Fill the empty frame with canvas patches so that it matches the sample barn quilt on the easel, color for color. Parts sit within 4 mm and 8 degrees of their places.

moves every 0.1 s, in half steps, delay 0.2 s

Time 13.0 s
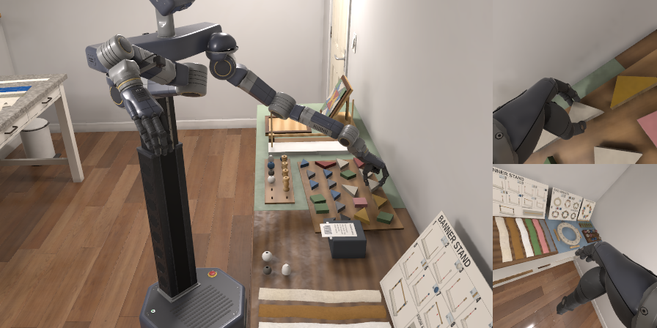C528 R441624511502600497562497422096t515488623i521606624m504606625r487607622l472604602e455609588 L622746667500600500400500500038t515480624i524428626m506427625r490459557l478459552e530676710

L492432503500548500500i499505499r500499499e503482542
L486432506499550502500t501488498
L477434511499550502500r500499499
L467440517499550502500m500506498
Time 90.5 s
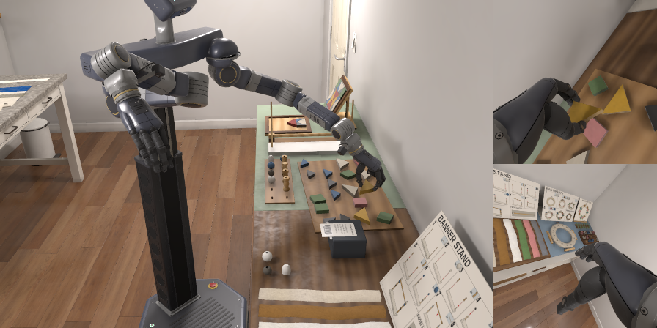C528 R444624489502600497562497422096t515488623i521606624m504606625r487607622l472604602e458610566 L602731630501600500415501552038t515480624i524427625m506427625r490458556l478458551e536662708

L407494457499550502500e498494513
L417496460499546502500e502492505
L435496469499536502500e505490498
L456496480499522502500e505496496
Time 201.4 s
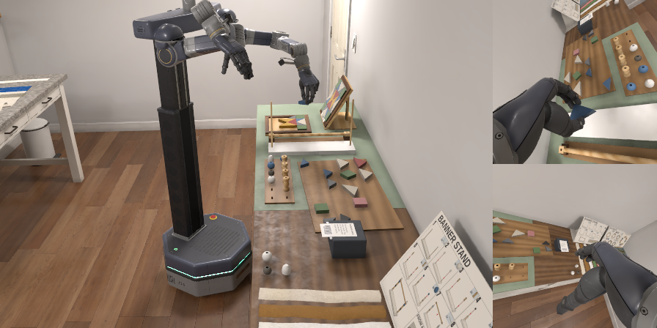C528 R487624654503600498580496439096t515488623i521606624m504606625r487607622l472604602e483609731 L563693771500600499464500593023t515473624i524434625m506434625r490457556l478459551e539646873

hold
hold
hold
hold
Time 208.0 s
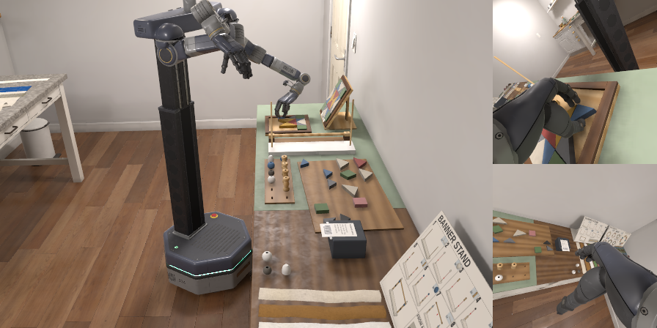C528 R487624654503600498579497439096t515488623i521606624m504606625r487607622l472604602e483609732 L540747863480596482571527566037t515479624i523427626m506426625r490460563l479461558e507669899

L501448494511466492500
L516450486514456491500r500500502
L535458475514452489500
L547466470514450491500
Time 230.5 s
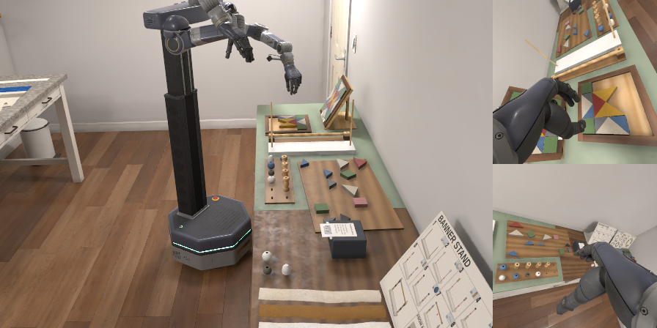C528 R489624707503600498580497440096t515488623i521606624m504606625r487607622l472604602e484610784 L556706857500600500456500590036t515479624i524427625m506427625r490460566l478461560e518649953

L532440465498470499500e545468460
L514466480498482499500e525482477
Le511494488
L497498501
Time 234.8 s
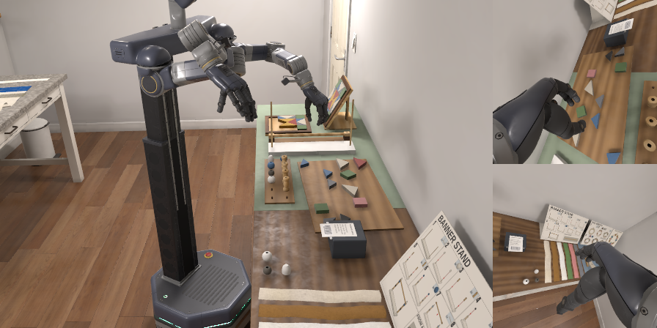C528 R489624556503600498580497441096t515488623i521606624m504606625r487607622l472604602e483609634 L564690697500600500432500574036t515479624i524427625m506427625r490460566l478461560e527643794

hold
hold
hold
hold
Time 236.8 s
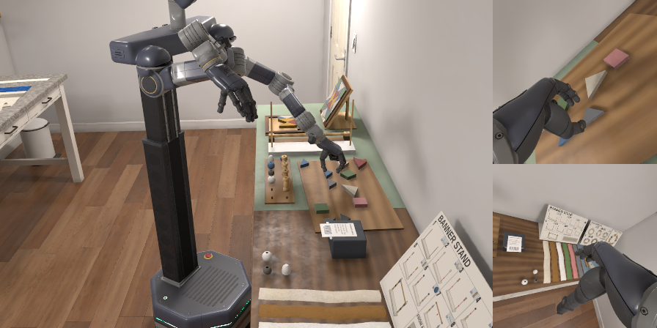C528 R490624556503600498581497441096t515488623i521606624m504606625r487607622l472604602e484610633 L581741678499600500400499507036t515479624i524427625m506427625r490460566l478461560e532671753

hold
L499498502500498500500
hold
hold
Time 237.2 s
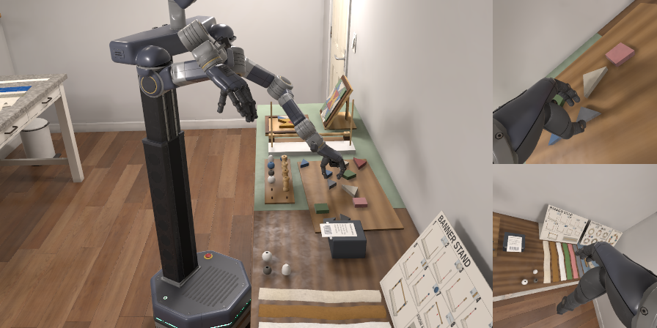C528 R490624556503600498581497441096t515488623i521606624m504606625r487607622l472604602e484609633 L581744678500600500400500503036t515479624i524427625m506427625r490460566l478461560e531672752

hold
hold
hold
L499496502
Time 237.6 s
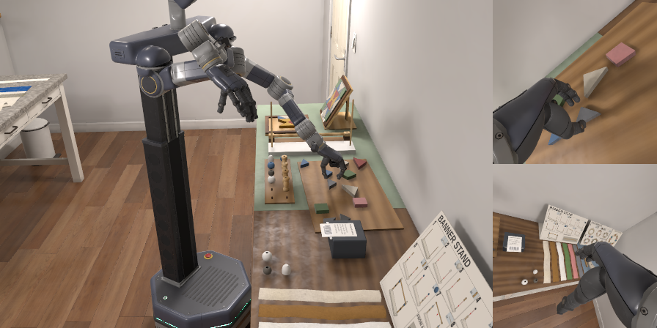C528 R490624556503600498581497441096t515488623i521606624m504606625r487607622l472604602e484610633 L581744677500600500400500503036t515479624i524427625m506427625r490460566l478461560e531672752

L499496502
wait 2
L497514501
L497528501
L497530501
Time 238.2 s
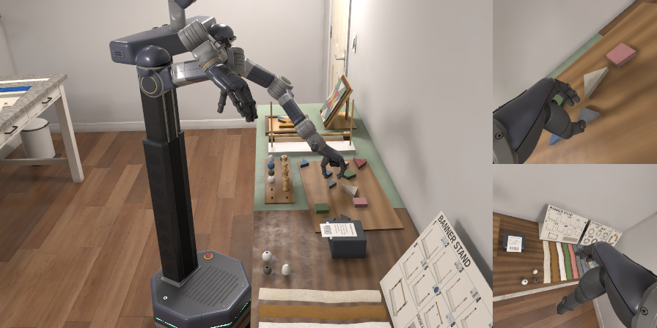C528 R490624556503600498581497441096t515488623i521606624m504606625r487607622l472604602e484610633 L581744678500600500400500503036t515479624i524427625m506427625r490460566l478461560e531672752

L497522501
L497512501
L497506501
hold
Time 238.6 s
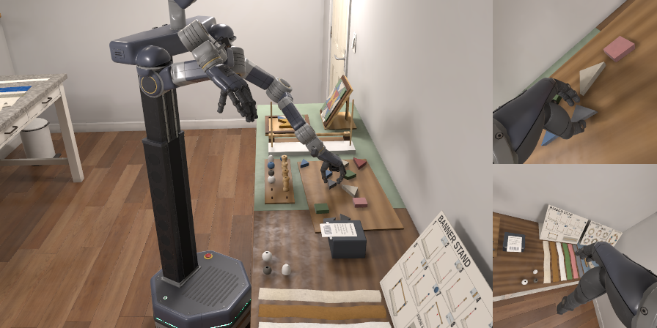C528 R490624556503600498581497441096t515488623i521606624m504606625r487607622l472604602e484610633 L581751677500600500400500503036t515479624i524427625m506427625r490460566l478461560e530674750

L497500501
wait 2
Lt500496500i500504500m500504500
Lt500495500i500505500
Li500505500m500505500
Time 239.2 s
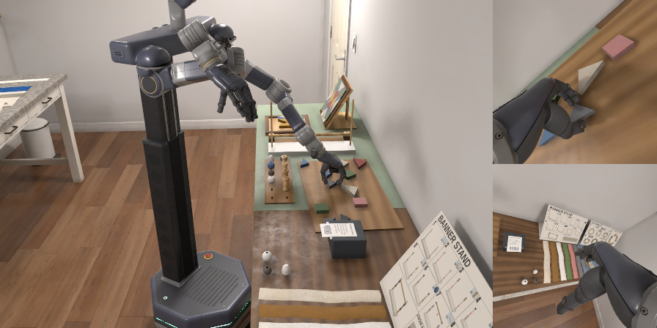C528 R490624556503600498581497441096t515488623i521606624m504606625r487607622l472604602e484610633 L581751677500600500400500503036t515479624i524427625m506427625r490460566l478461560e529675750

Lt500496500i500505500m500505500
Lt500496500i500505500m500505500
Lt500501500i500503500m500502500
Lt500496499m500501499l501500499
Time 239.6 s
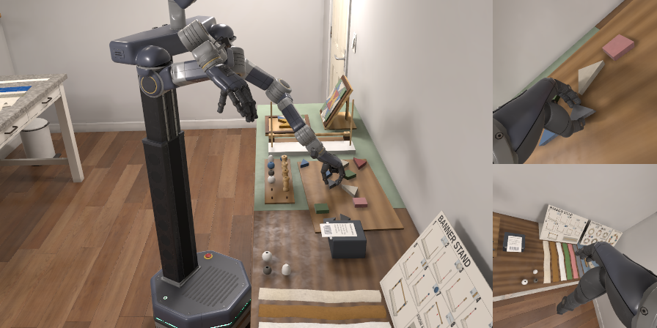C528 R490624556503600498581497441096t515488623i521606624m504606625r487607622l472604602e484610633 L581751677500600500400500503026t515474624i524433626m506433625r490460566l478461560e529674750

Lt500491498i499503499m500502499r500500497l501500498
Lt501487497i499504498m500504498l501500497
Li499505498r500500497
Lt501489497i499507498m500506498r500500497l501500497
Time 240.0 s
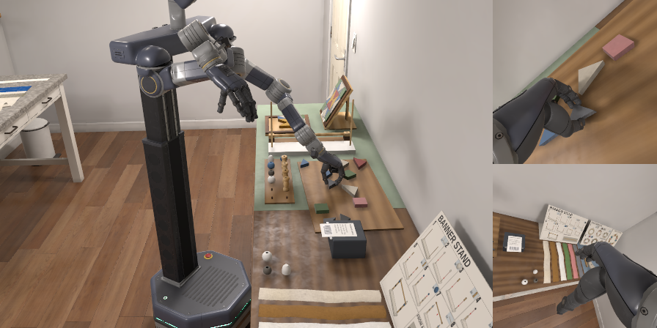C528 R490624556503600498581497441096t515488623i521606624m504606625r487607622l472604602e484610633 L581751677500600500400500503025t515474624i524434626m506434625r490460565l479461559e529674750

Lr500500497
Lr500500497l500500498
L499496502r500500497l500500498
L499480502
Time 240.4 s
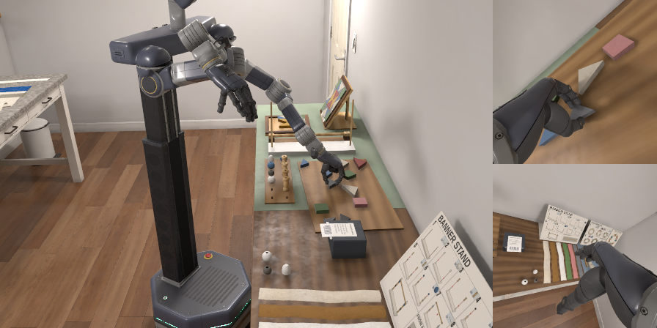C528 R490624556503600498581497441096t515488623i521606624m504606625r487607622l472604602e484610633 L581751677500600500400500503023t515473624i524435625m506434625r491460561l480461555e529675750

L497456501r500499497l500499498
L497428501e519472512
L499406502e524462515
L499388502r499499499l500499499e526458515
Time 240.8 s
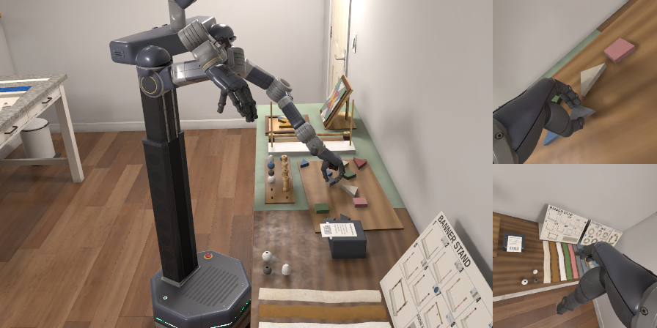C528 R490624556503600498581497441096t515488623i521606624m504606625r487607622l472604602e484609633 L581745677500600500400500503023t515473624i524435625m506434625r491460558l479460553e531671752

L500376504502498501500e526454511
L502374514502482501500e524454501
L505380530500464500500r500498499l500499499e522456493
L513402558500456500500e515464506
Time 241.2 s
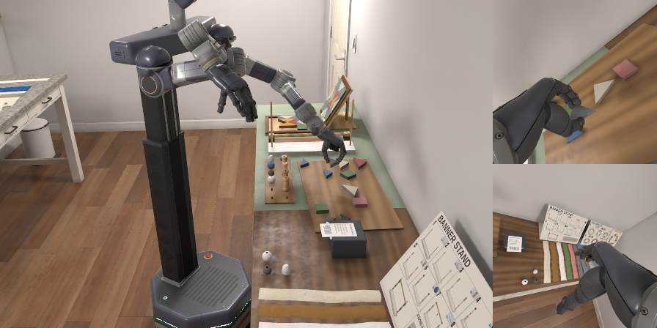C528 R490624556503600498581497441096t515488623i521606624m504606625r487607622l472604602e484609633 L581719678500600500400500500023t515473624i524435625m506434625r490459557l478459552e537662756

L521426587502452501500e508474524
L527460610500448500500e499488538
L530492621500448500500e490500546
L529512623500450500500
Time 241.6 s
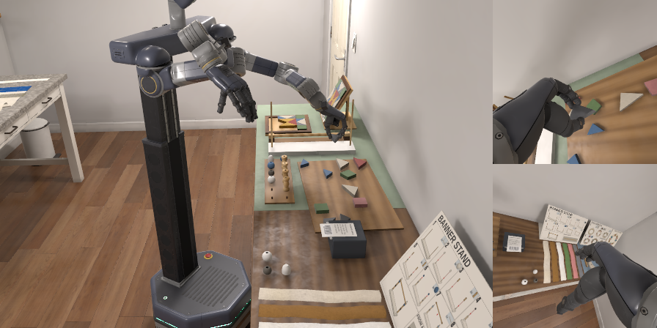C528 R490624556503600498581497441096t515488623i521606624m504606625r487607622l472604602e484610633 L585700693501600500406501466023t515473624i524435625m506434625r490457556l478458551e538656762

L525522623500450500500
L516528623502450501500e477518540
L505528622502450501500e476514542
L488528620500450500500e469522543
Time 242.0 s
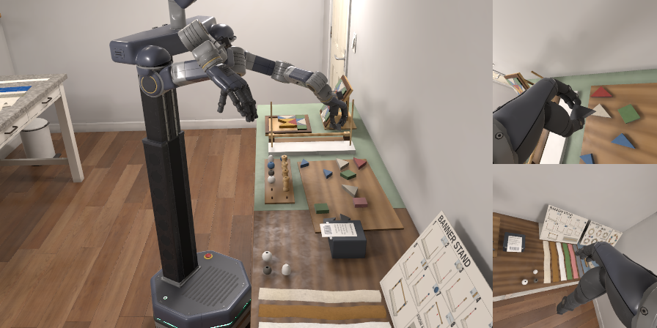C528 R490624556503600498581497441096t515488623i521606624m504606625r487607622l472604602e484609633 L592703720500600500426500433023t515473624i524435625m506434625r490457556l478458551e533660773

L471530618500450500500e461526545
L449530609500450500500e455530544
L429528599503450499500e447536542
L414526589502450501500e440538539
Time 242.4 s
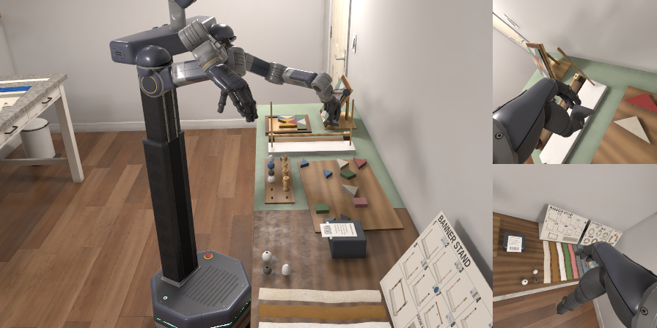C528 R490624556503600498581497441096t515488623i521606624m504606625r487607622l472604602e484609633 L588710747500600500457500410023t515473624i524435625m506434625r490457556l478458551e524666784

L406526582502450501500e440524543
L408526583500450500500e447496556
L416528590500450500500e448484559
L425528599502450501500e443490550
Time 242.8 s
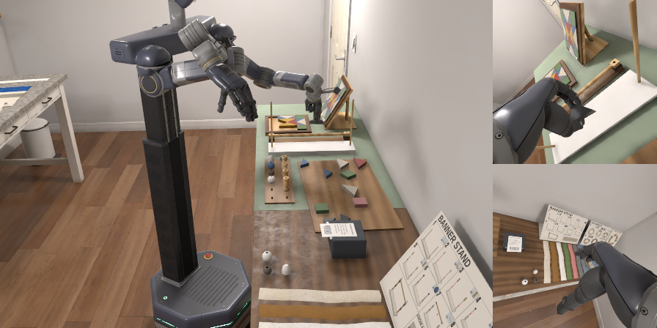C528 R490624556503600498581497441096t515488623i521606624m504606625r487607622l472604602e484609633 L570717767501600500494500400023t515473624i524435625m506434625r490457556l478458551e510670795

L432528602501452503500e444482548
L439530606499452502500e454460551
L446530610501450503500e462456543
L452530612506450505500e470480523
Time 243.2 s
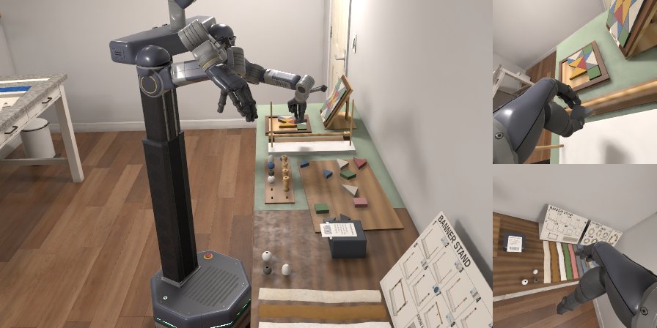C528 R490624556503600498581497441096t515488623i521606624m504606625r487607622l472604602e484609633 L554724789500600500532500405023t515473624i524435625m506434625r490457556l478458551e497665807

L457532611512452508500e480498508
L458536609513466509500e487502504
L461540602513480509500e492504503
L472546571512492511500t502489498e508510493
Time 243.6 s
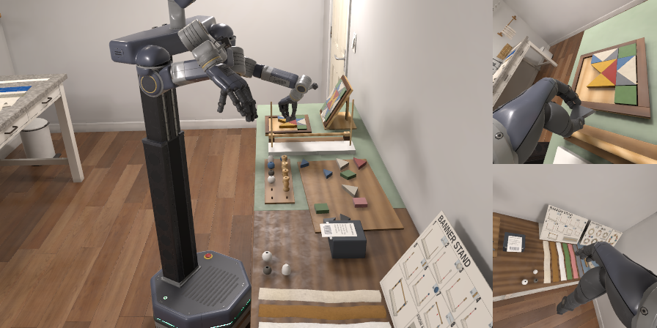C528 R490624556503600498581497441096t515488623i521606624m504606625r487607622l472604602e484610633 L544731815495600505564507423023t515473624i524435625m506434625r490457556l478458551e492663811

L484548537512498511500e523516482
L492530512508502506500
L497508501504502502500
hold
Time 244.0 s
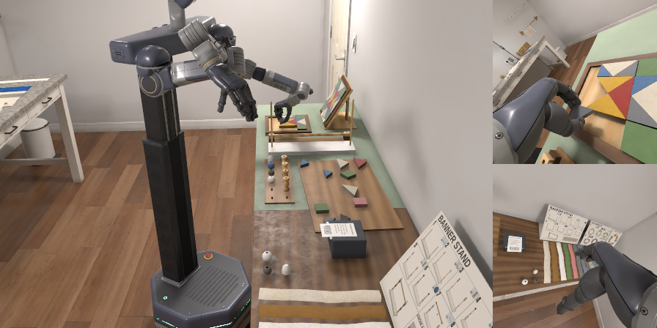C528 R490624556503600498581497441096t515488623i521606624m504606625r487607622l472604602e484610633 L539742829487598513568519429023t516473624i524435625m506434625r490457556l478458551e494665809

hold
hold
hold
L497500496
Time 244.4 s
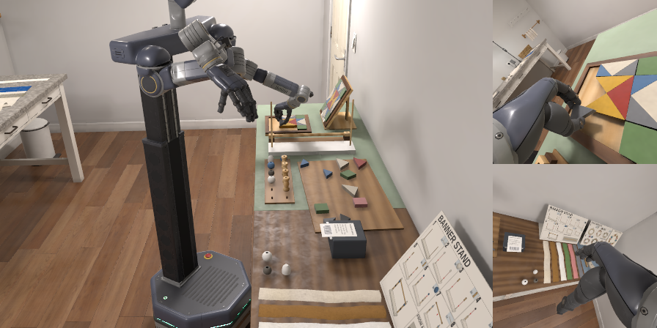C528 R490624556503600498581497441096t515488623i521606624m504606625r487607622l472604602e484610633 L539742829487598514567519428023t516473624i524435625m506434625r490457556l478458551e494665809

hold
hold
hold
L494510499
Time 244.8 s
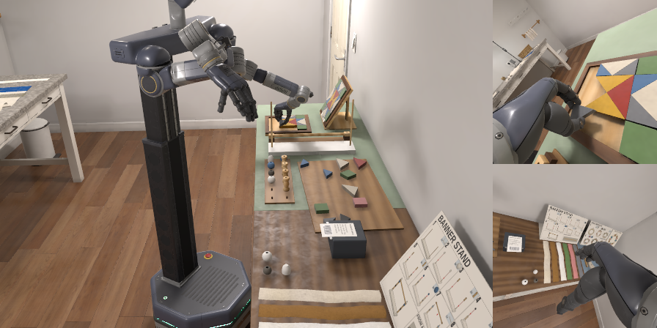C528 R490624556503600498581497441096t515488623i521606624m504606625r487607622l472604602e484610633 L539742828487598514567519428023t516473624i524435625m506434625r490457556l478458551e494666809

L489520499
L492520498500502500500
L496516500t500488497i499506499
L498508504
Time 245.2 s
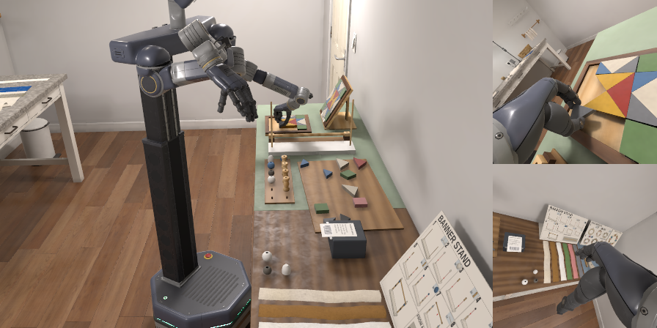C528 R490624556503600498581497441096t515488623i521606624m504606625r487607622l472604602e484610633 L538745828487598514567519428023t516473624i524435625m506434625r490457556l478458551e493667808

L502502505
L501504503
L497510501
hold
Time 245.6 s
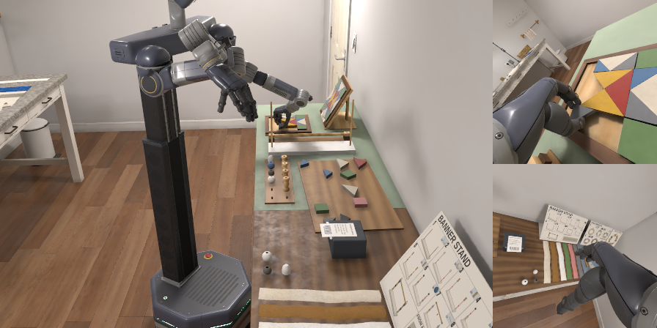C528 R490624556503600498581497441096t515488623i521606624m504606625r487607622l472604602e484610633 L539747829487598514567519428023t515473624i524435626m506434625r490457556l478458551e494668807

L498500499
hold
hold
Lt501491498i499505499m500504499
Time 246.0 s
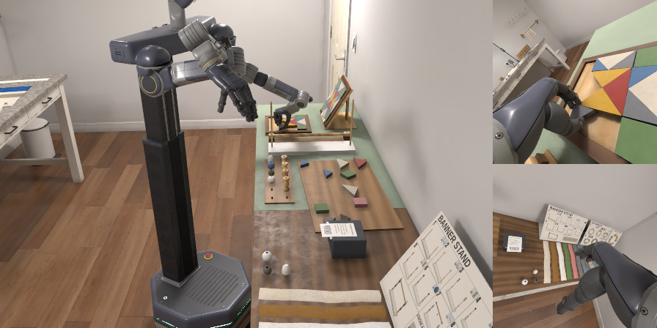C528 R490624556503600498581497441096t515488623i521606624m504606625r487607622l472604602e484610633 L539748829487598514566519428023t515473624i524435626m506434625r490457556l478458551e494669806

Lt500497500i500502500m500501500
Lt500501500i500499500m500499500
Lt500502500i500498500m500498500
Lt500503500i500497500m500497500
hold
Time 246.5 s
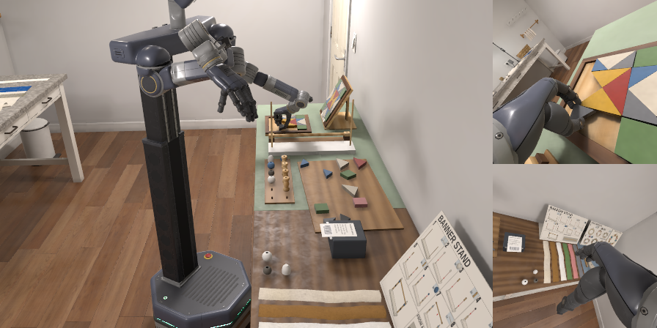C528 R490624556503600498581497441096t515488623i521606624m504606625r487607622l472604602e484610633 L539748829487598514567519428026t515474625i524434626m506433625r490457556l478458551e494669806

Lt500501500i500498500
Lr500501502l500501501
Lr500502506l501502505
Lr500502504l500502504
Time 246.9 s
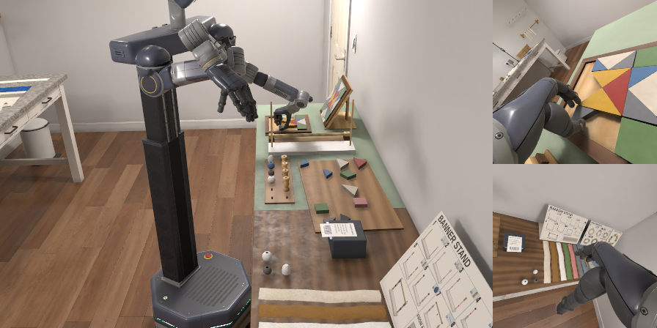C528 R490624556503600498581497441096t515488623i521606624m504606625r487607622l472604602e484610633 L539748829487598514567519428030t515476625i524431626m506431625r490457556l478458551e494669806

Lr500503504l501502504
Lr500501505l501502503
hold
Ll500500502
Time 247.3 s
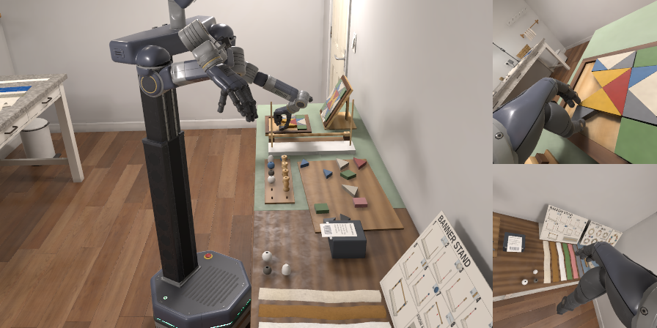C528 R490624556503600498581497441096t515488623i521606624m504606625r487607622l472604602e484610633 L539748829487598514567519428031t515476625i524431626m506431625r490460561l479461556e494669806

L495498502r500500502
L491498504r500500501
Ll500499501
hold
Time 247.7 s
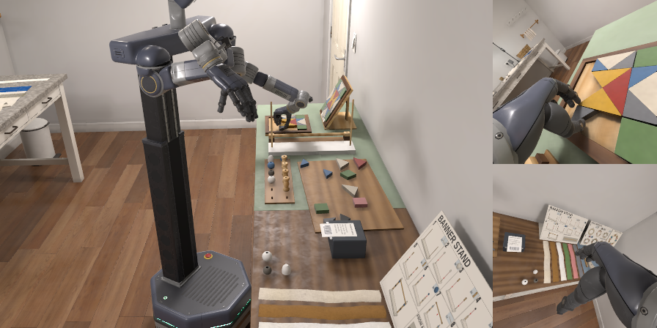C528 R490624556503600498581497441096t515488623i521606624m504606625r487607622l472604602e484610633 L538748830487598514567519428031t515476625i524431626m506431625r490460566l479462558e494669807

L497498501
hold
L498496499t500503500i500497500m500497500
L498480499t500510500i500490500m500490500
L499460497498502499500m500490500
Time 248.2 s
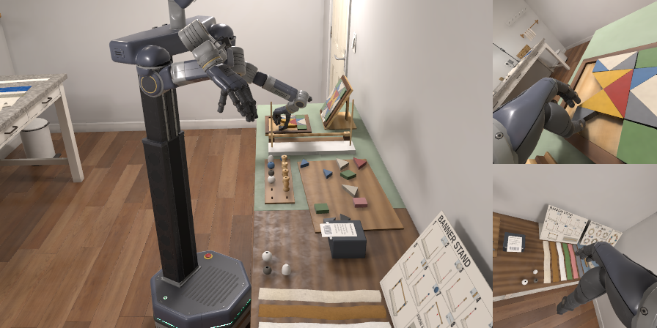C528 R490624556503600498581497441096t515488623i521606624m504606625r487607622l472604602e484610633 L538748830487598514566519428031t515477625i524430626m506430625r490460566l478461559e494668807

L510442480494512495500e488470523
L527432460488524492500
L546440436487536491500
L563452416487544491500
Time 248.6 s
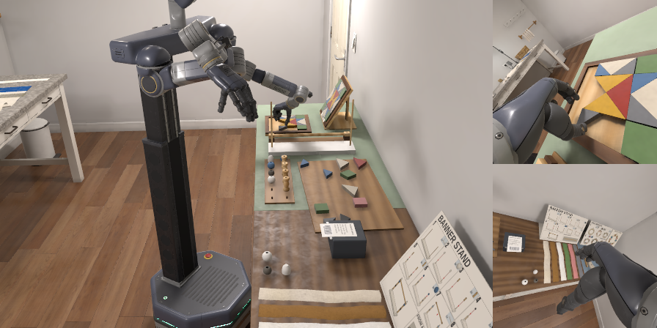C528 R490624556503600498581497441096t515488623i521606624m504606625r487607622l472604602e484610633 L540739827490599512562515423050t515486625i524421626m506420625r490460566l478461559e491663811

L573460405484548492500e535480498
L574464403485550494500e547478492
L573466405490550497500e556482484
L573466405496548498500e566482476
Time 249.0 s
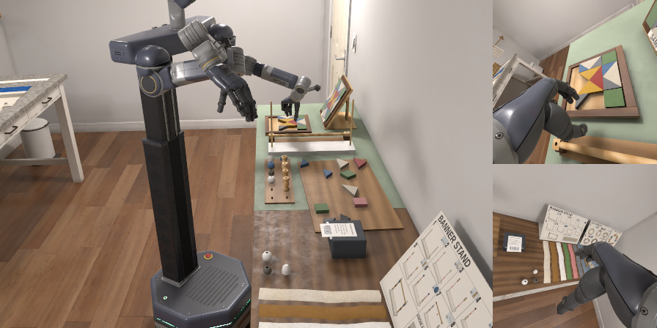C528 R490624556503600498581497441096t515488623i521606624m504606625r487607622l472604602e484610633 L555728808499600502533503406051t515486625i524421626m506420625r490460566l478461559e497658811

L572466402498548499500e570480468
L572464402498550499500e570478464
L572466402501550498500e567476460
L574466403501548498500e566476455
